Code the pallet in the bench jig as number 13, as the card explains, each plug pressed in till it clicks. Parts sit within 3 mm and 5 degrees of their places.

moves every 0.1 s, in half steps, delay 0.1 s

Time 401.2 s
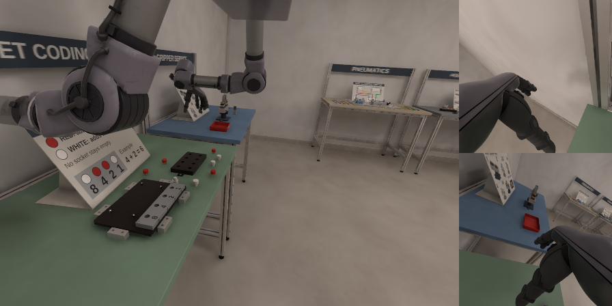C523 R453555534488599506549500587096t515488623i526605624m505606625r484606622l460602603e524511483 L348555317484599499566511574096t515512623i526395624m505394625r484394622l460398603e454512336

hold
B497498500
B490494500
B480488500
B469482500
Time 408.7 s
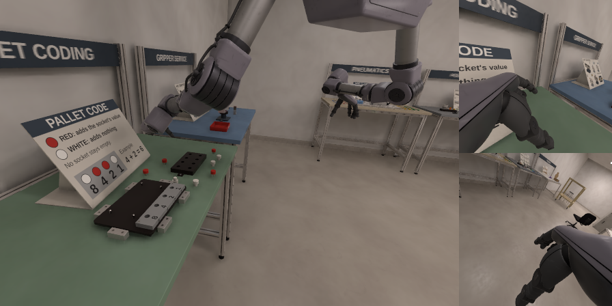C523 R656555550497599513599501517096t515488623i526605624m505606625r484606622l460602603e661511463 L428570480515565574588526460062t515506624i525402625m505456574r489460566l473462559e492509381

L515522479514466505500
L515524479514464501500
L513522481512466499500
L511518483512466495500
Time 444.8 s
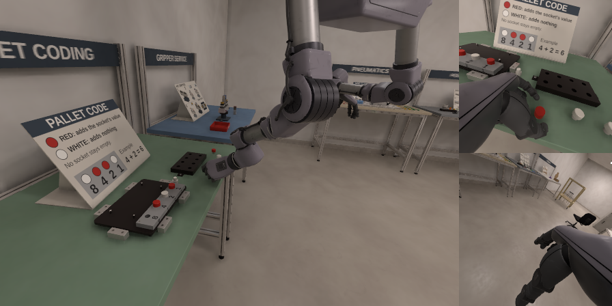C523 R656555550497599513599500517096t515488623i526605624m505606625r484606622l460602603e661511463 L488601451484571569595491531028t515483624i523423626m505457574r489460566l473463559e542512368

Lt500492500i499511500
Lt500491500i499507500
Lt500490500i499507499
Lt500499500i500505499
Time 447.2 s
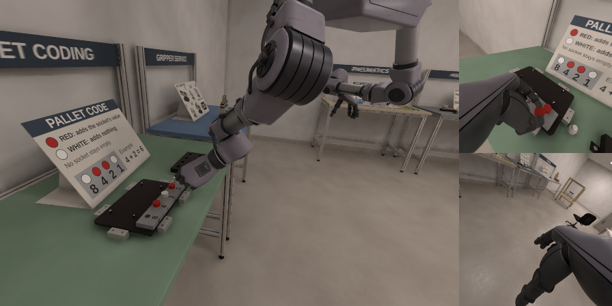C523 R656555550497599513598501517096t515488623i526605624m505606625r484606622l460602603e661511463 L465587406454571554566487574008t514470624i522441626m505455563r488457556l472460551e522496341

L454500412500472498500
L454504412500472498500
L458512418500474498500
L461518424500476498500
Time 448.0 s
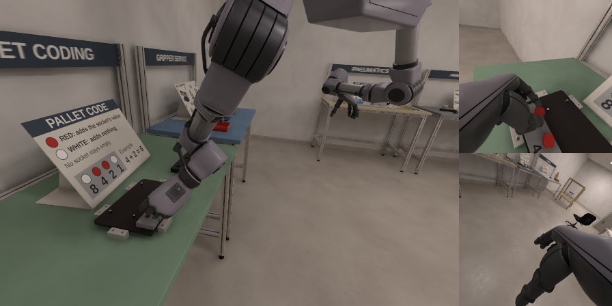C523 R656555550497599513599500517096t515488623i526605624m505606625r484606622l460602603e661511463 L448591374441572536538485591008t514470624i522441626m505455563r488457556l472460551e505489338

L500500500500500500500
hold
hold
L502502500
L502506500
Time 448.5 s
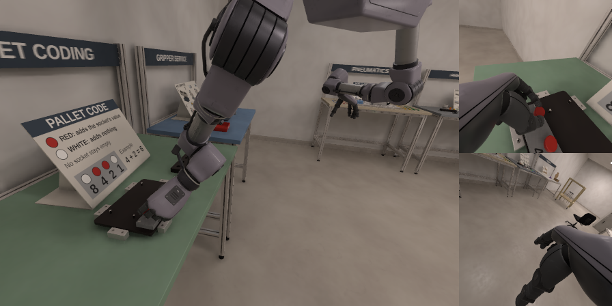C523 R656555550497599513599500517096t515488623i526605624m505606625r484606622l460602603e661511463 L448592373441572535537485592008t514470624i522441626m505455563r488457556l472460551e505489339

L502510500
L500510500
L500510500
L500512500
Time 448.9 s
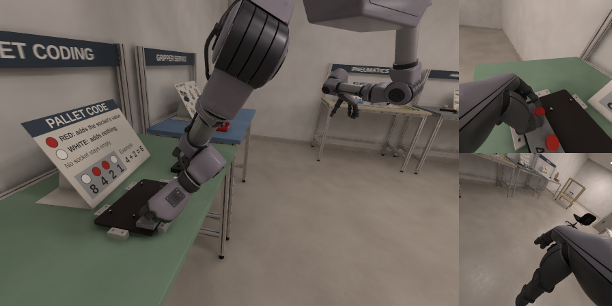C523 R656555550497599513599500517096t515488623i526605624m505606625r484606622l460602603e661511463 L448594373441572535537485592008t514470624i522441626m505455563r488457556l472460551e506491339

L502512500
L504512500
L504512498
L504512498
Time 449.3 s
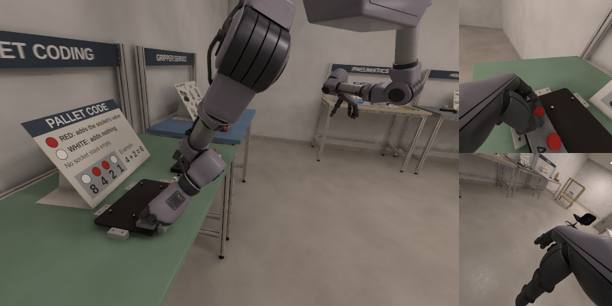C523 R656555550497599513599501517096t515488623i526605624m505606625r484606622l460602603e661511463 L448596373440572535537485592008t514470624i522441626m505455563r488457556l472460551e508492341

hold
L504510500
hold
hold
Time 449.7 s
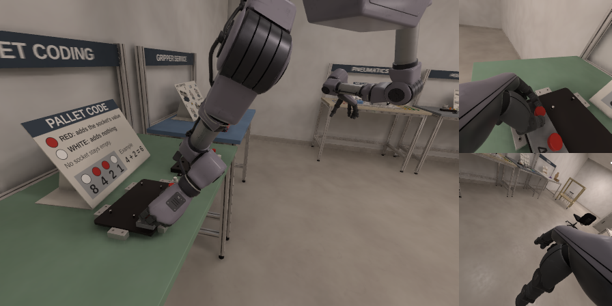C523 R655555550497599513599501517096t515488623i526605624m505606625r484606622l460602603e661511463 L448597373440572536537486592008t515471624i521441626m505455563r488457556l472460551e508493341

L502500500
L500498500
L500498500
L500496500
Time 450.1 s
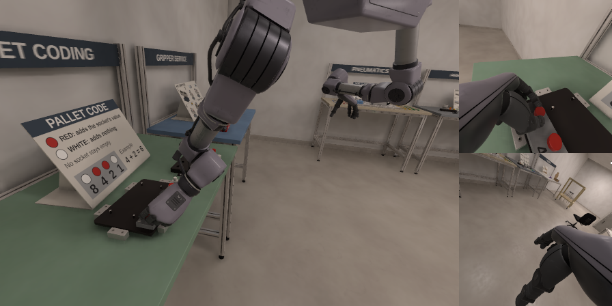C523 R656555550497599513599501517096t515488623i526605624m505606625r484606622l460602603e661511463 L448596373440572536537485592008t515471624i521441626m505455563r488457556l472460551e508492341

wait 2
L500500500t505485496i499515494
L500498500t502495499i500505498
L504482500t500501500i500499500
L510462502
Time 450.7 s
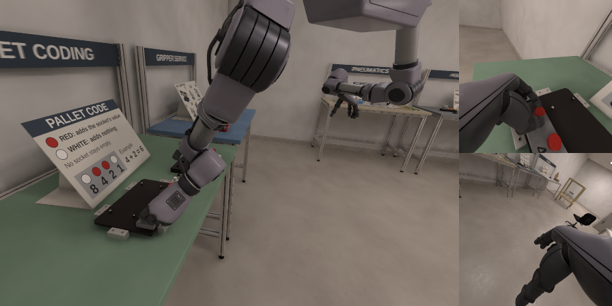C523 R656555550497599513599500517096t515488623i526605624m505606625r484606622l460602603e661511463 L448596373441572535537485592009t514471624i522440626m505455563r488457556l472460551e507492340

L522440507t500501500
L534428510t500504500i501494500m500501504r500501504l500501503
L547422516t501507500i501491500m500500506r500502506l501502505
L553422518t501510500i501488500m500500506r500503507l501502506
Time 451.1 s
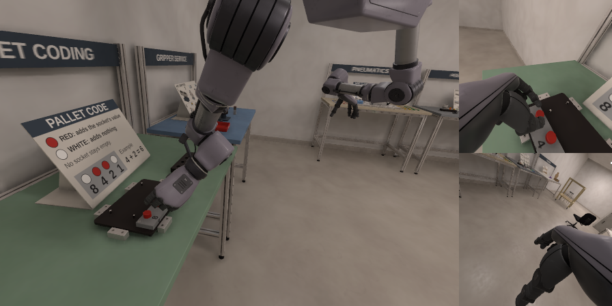C523 R656555550497599513598501517096t515488623i526605624m505606625r484606622l460602603e661511463 L454582375441573535537485592012t514473624i522438626m505456565r488458558l472461552e505484334

L557426520t500511500i501489500m500500506r500501505l500501505
L559430521t500511500i501489500m500501505r500501504l500500504
L551444518t500512500i501489500m500501504
L539458514t500512500i501489500l500500501
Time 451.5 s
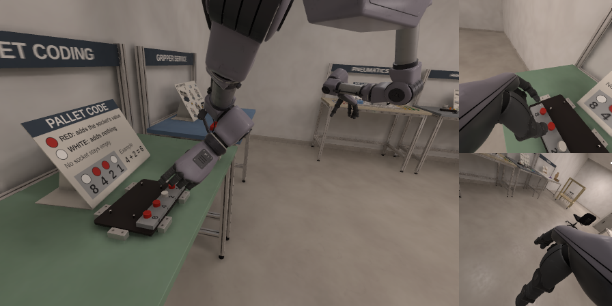C523 R656555550497599513599501517096t515488623i526605624m505606625r484606622l460602603e661511463 L466567379441573535537485592031t515486624i523424626m505456572r489460565l473462559e505475328

L520478507t500512500i501489500m500500501r500500501
Lt500511500i501489500m500500501
Lt500507500
Lt500503500
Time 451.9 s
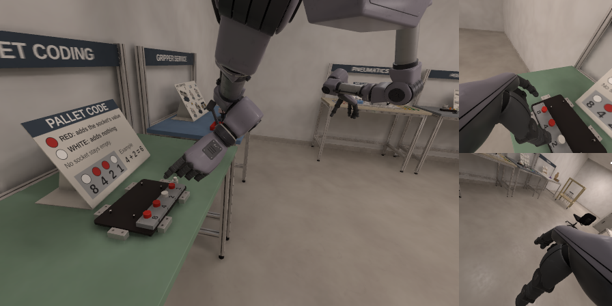C523 R656555550497599513599500517096t515488623i526605624m505606625r484606622l460602603e661511463 L470563380441572535537485592052t515500624i524410626m505456574r489460566l473462559e508474326

Lt500499500
hold
hold
hold
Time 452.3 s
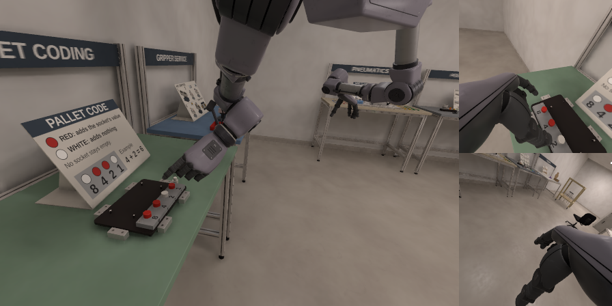C523 R656555550497599513599500517096t515488623i526605624m505606625r484606622l460602603e661511463 L470563380441572535537485592053t515500624i525407626m505456574r489460566l473462559e508474326

hold
hold
hold
hold
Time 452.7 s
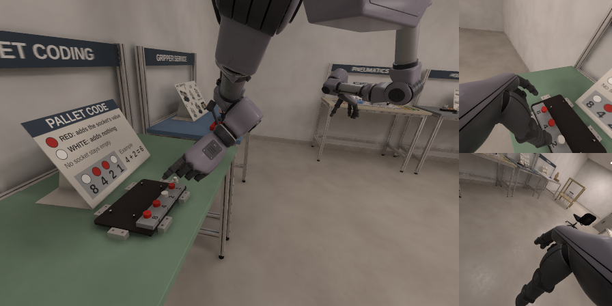C523 R656555550497599513599500517096t515488623i526605624m505606625r484606622l460602603e661511463 L470563380441572535537485592053t515500624i525407626m505456574r489460566l473462559e508474326

done
